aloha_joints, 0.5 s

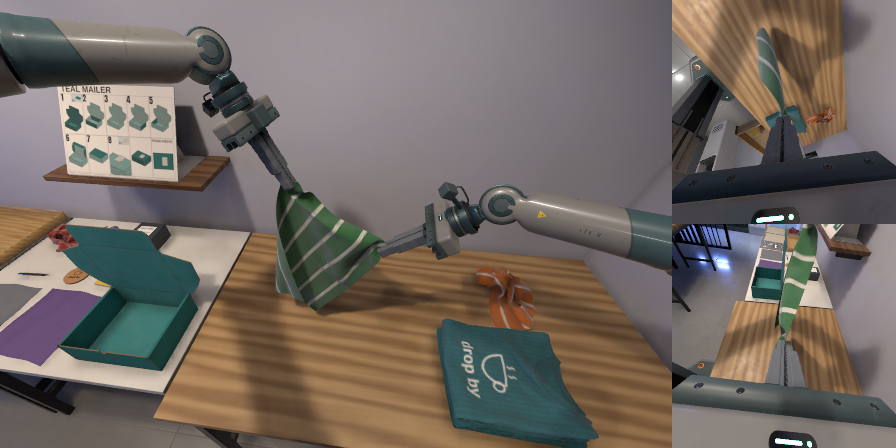R joints 84 45 -92 108 -70 41 -35, 594 -40 1213, 6 76 -65, 100 -8 1, 2. L joints 124 43 -120 94 136 -67 111, 621 185 1364, -2 -46 -89, 96 -26 11, 2. Torso joints 931. Base. Head 8 40. Camera 141 12 1666, 76 11 -65, 14 -99 0
[2.169, 0.753, -2.094, 1.644, 2.374, -1.161, 1.936, 0.01, 1.468, 0.792, -1.604, 1.893, -1.228, 0.709, -0.613, 0.01, 0.931, 0.000, 0.000, 0.000, 0.141, 0.697]

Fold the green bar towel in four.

[2.074, 0.936, -2.049, 1.759, 2.399, -1.105, 1.993, 0.02, 1.727, 0.723, -1.688, 1.966, -1.307, 0.982, -0.338, 0.01, 0.932, 0.000, 0.000, 0.001, 0.138, 0.699]
